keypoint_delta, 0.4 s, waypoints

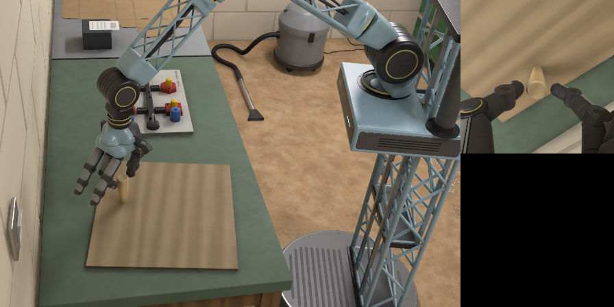R -202 1068 1258, 1 100 0, -60 1 -80, 40, tips 0 -33 176, 30 125 157, 0 31 178, -30 124 157. Base. Camera 2031, 5 61 79, 100 -9 0

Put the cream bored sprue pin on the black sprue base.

R500513501497500495504500503t500502500i500500501m500498500r500501500 B500500500
